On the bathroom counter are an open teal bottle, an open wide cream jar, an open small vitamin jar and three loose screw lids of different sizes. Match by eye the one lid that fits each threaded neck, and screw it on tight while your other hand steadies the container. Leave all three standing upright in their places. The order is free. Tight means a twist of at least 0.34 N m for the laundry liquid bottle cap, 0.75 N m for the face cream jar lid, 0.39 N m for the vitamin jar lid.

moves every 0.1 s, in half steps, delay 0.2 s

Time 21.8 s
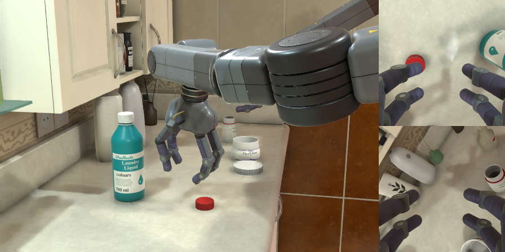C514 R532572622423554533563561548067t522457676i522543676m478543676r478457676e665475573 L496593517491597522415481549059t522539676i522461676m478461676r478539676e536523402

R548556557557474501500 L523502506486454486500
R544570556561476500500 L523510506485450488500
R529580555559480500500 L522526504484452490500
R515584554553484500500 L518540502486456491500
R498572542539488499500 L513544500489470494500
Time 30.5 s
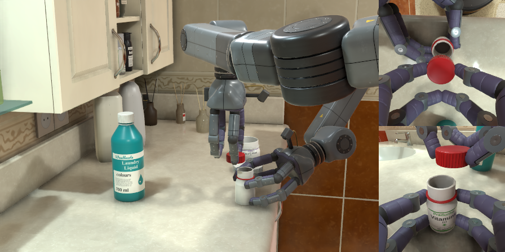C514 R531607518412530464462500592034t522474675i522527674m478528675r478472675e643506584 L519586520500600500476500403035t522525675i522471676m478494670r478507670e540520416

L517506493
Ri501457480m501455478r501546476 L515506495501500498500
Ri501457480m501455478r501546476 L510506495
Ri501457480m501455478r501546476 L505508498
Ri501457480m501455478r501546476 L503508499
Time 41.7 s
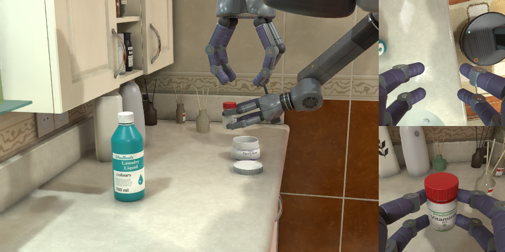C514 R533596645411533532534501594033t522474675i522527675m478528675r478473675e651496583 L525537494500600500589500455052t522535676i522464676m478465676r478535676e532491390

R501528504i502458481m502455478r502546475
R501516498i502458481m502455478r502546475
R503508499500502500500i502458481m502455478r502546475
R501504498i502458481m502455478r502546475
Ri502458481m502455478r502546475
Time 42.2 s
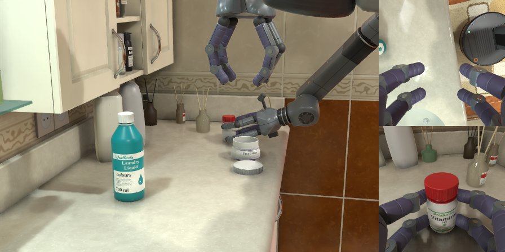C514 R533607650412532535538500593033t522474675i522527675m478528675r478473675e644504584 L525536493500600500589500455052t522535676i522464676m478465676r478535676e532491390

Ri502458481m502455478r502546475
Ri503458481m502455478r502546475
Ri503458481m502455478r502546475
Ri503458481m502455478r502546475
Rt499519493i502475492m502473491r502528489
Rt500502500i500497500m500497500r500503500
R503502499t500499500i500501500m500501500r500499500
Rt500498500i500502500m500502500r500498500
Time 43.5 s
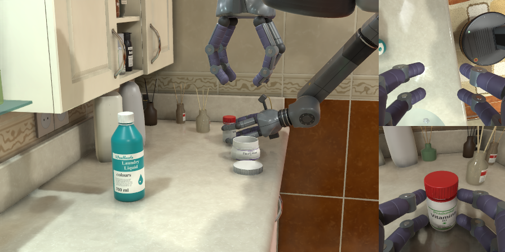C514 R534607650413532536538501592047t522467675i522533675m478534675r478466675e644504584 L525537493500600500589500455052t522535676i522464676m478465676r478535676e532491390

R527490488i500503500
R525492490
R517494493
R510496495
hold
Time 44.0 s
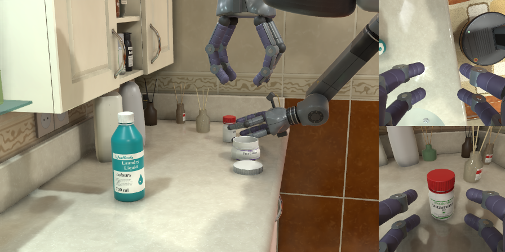C514 R540605647413532536538501592073t522454676i522547676m478546676r478454676e648500583 L525536493500600500589500455052t522535676i522464676m478465676r478535676e532491390

hold
hold
R510488495t500492500i500507500m500508500r500492500e518492496
R520472490t500491500i500509500m500509500r500490500
R524448487m500508500
R521426482t500497500
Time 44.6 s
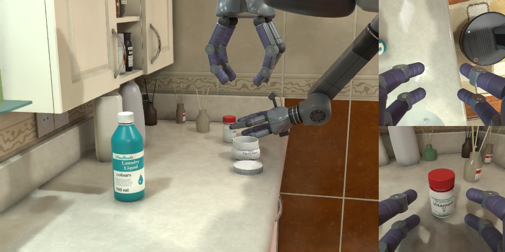C514 R542604646413532536538501592076t522452676i522548676m478547676r478453676e650498583 L525536493500600500589500455052t522535676i522464676m478465676r478535676e532491390

R515404482498500499500
R507390481
R500384475496498499500e552428461
R496388465495500496500
R492402444491502495500
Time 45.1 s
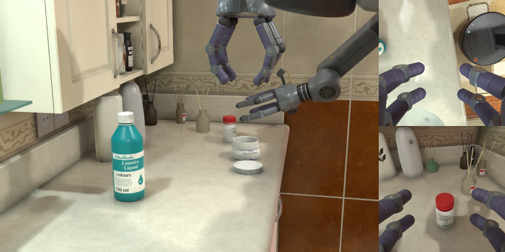C514 R547582642413533537539501592091t522445676i522555676m478555676r478445676e665484577 L525536493500600500589500455052t522535676i522464676m478465676r478535676e532491390

R489420422486502493500
R487442404482504491500
R484462395481506489500
R485482397481506489500
R488494407482504490500
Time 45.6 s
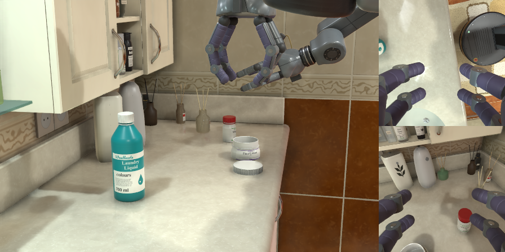C514 R545558625416542535542508590091t522445676i522555676m478555676r478445676e674465564 L525536493500600500589500455052t522535676i522464676m478465676r478535676e532491390

R488502409479506488500e534532493
R485510404474510484500e514524503
R483520405471514479500e490516516
R484528414466518475500e474512527
R487534430464522475500
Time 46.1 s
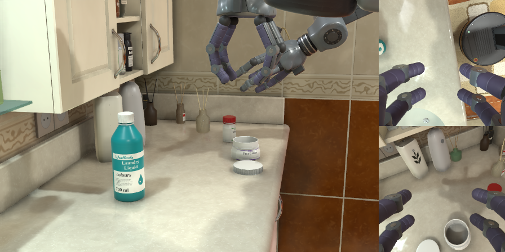C514 R542557598425558531550521584091t522445676i522555676m478555676r478445676e684470560 L526536494500600500589500455052t522535676i522464676m478465676r478535676e532491390

R489542447465524473500
R492546463466524471500
R493550476468526470500
R493552483471528469500
R492554487471530469500
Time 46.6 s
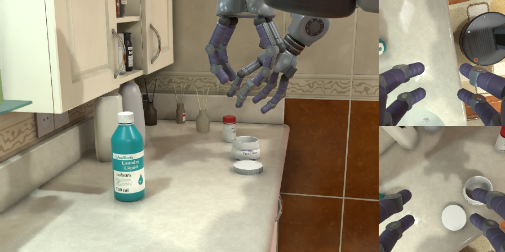C514 R540568580448583522573529562091t522445676i522555676m478555676r478445676e672475570 L525536493500600500589500455052t522535676i522464676m478465676r478535676e532491390

R493560491475530470500
R496566494477530469500
R496572494482530468500
R496578494485528469500
R496576494489522477500
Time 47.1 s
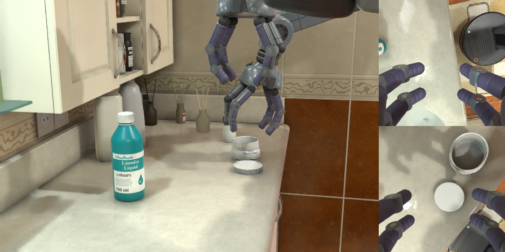C514 R539585576480598508593517531091t522445676i522555676m478555676r478445676e653487581 L525536493500600500589500455052t522535676i522464676m478465676r478535676e532491389

R498562495495514485500
R499544497498506493500
R501526498
R500512500
R500504500500500500500
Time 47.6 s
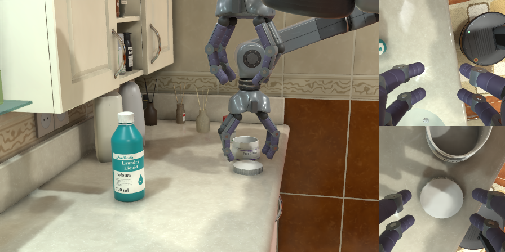C514 R539604575500600500599500513091t522445676i522555676m478555676r478445676e638502585 L525536493500600500589500455052t522535676i522464676m478465676r478535676e532491390

hold
hold
hold
R500504500
R500512500
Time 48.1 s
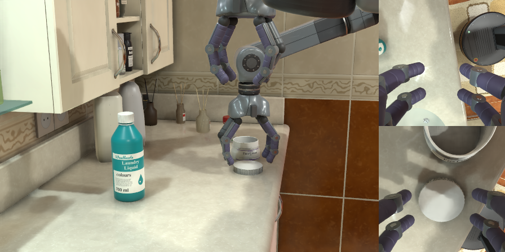C514 R539605575500600500599500513091t522445676i522555676m478555676r478445676e638502585 L525536493500600500589500455052t522535676i522464676m478465676r478535676e532491390

R500522500
R500526500501500503500
R500522500
R501512498500500500500
R501504498
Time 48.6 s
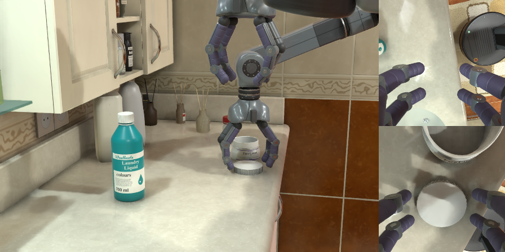C514 R539609575500600500599500513091t522445676i522555676m478555676r478445676e637504585 L525536493500600500589500455052t522535676i522464676m478465676r478535676e532491390

R500502500
hold
hold
R500498500t500504500i500495500m500496500r500504500
R501496498t500512500i500488500m500488500r500512500
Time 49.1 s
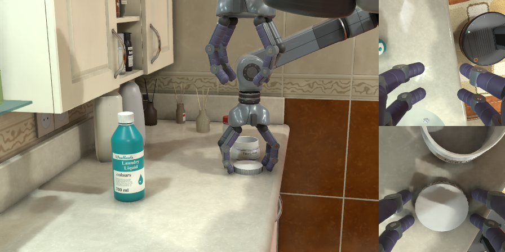C514 R539611575500600500599500513091t522445676i522555676m478555676r478445676e636504585 L525536493500600500589500455052t522535676i522464676m478465676r478535676e532491390

R501498498t500512500i500488500m500488500
Rt500512500i500488500m500488500r500512500
R500502500t500506500i500494500m500494500
Rt500512498i500482497m500482497r500517497
Rt500525493i500463490m500463490r500535490
Rt500535488i500450481m500450481r500549481
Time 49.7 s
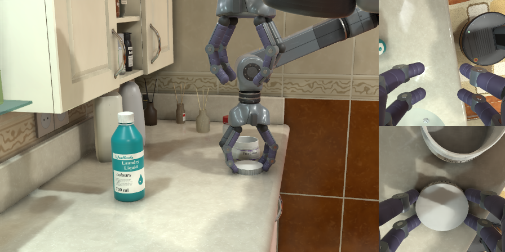C514 R539611575500600500599500513068t522457676i522544676m478544676r478456676e636504585 L525536493500600500589500455052t522535676i522464676m478465676r478535676e532491390

hold
Rt499533489
Rm500452482r500547483
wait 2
R500490500 L501498496
R499476497500498500500 L503498491
R496454486500490500500 L508496484
R494440470500478500500 L510494478
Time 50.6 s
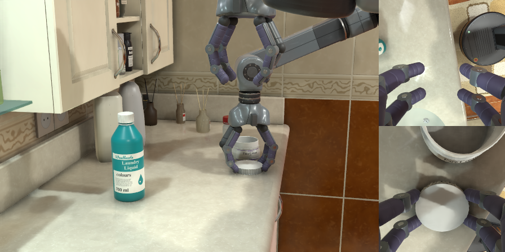C514 R539610575500600500599500513063t523460675i522542675m478542676r478459675e637504585 L525536493500600500589500455052t522535676i522464676m478465676r478535676e532491389

R485452442500456500500 L513492475
R475478415501434498500 L514492471
R470496405501424498500 L513494470
R469502402500420500500 L510494472e501488473
R469504400500420500500 L512494472e504476472
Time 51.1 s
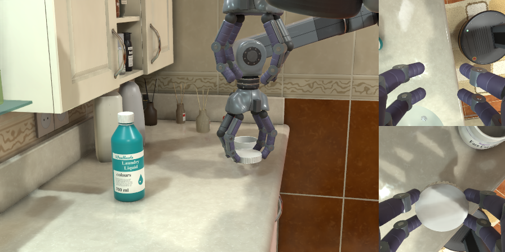C514 R535599563499600500589500545063t523460675i522542675m478542676r478459675e635505585 L528535487500600500589500455052t522535676i522464676m478465676r478535676e531491384

R474504400500422500500e444544491 L514492471e504478470
R474504400500422500500e441542488 L517492470
R472508405500426500500e440540485 L514492471
R477528422500438500500e445544481 L512494472
R481544445500456500500e461538484 L511496474498500499500
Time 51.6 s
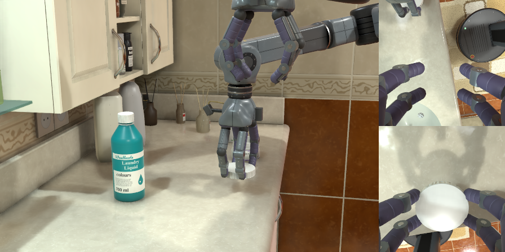C514 R527600536500600500533500594063t523460675i522542675m478542676r478459675e620517583 L532533479499600500589500455052t522535676i522464676m478465676r478535676e532487375

R494544470498476499500 L510496478
R500532489497490501500 L510496484
R501520498 L508496490
R500510500 L505496493
L501498496
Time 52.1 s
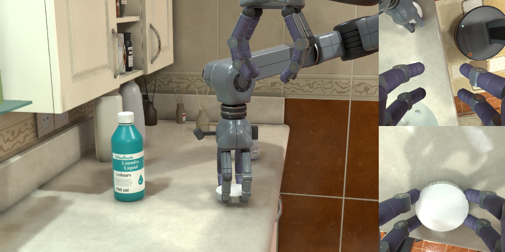C514 R523610522500600500497500600063t523460675i522542675m478542676r478459675e611525579 L535532473500600499589500455052t522535676i522464676m478465676r478535676e532487369

hold
hold
hold
hold
hold
R500498500t499517496i501474494m501474494r501525494
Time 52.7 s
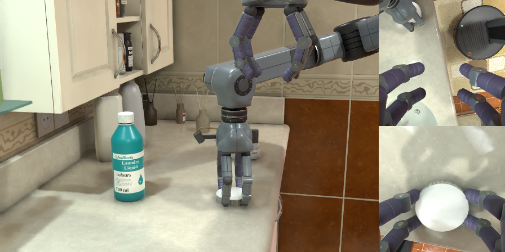C514 R523611522500600499497501600063t523460675i522542675m478542676r478459675e611526579 L535531472500600499589500455052t522535676i522464676m478465676r478535676e533487369

Rt500499500i500499500m500499500r500501500
R500496500t500499500i500501500m500501500r500499500
Rt500498500i500502500m500502500r500498500
R500494500t500498500i500503500m500503500r500497500 L501500498
R500490500t500493500i500506500m500506500r500494500
R500478500t499492500i500507500m500507500r500494500
R500468500t499495500i500504500m500504500r500496500
